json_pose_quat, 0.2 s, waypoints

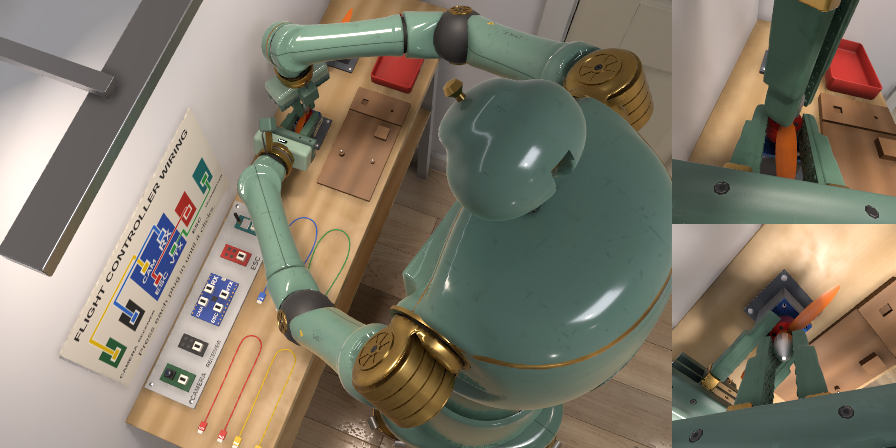R 539 -111 102, -1 -1 -100, -26 -97 1, 17. L 537 -107 71, 25 -90 -35, -97 -26 0, 27. Base. Camera -36 372 1427, 26 -23 -94, -79 -61 -7
{"right": {"position": [0.539, -0.111, 0.102], "rotation": [0.005, 0.991, -0.132, -0.005], "gripper": 0.017}, "left": {"position": [0.537, -0.107, 0.071], "rotation": [0.345, 0.651, -0.500, 0.455], "gripper": 0.027}, "base": [0.000, 0.000, 0.000]}

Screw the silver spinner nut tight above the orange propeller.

{"right": {"position": [0.538, -0.111, 0.102], "rotation": [0.004, 0.932, -0.361, -0.004], "gripper": 0.010}, "left": {"rotation": [0.344, 0.653, -0.499, 0.454], "gripper": 0.017}}
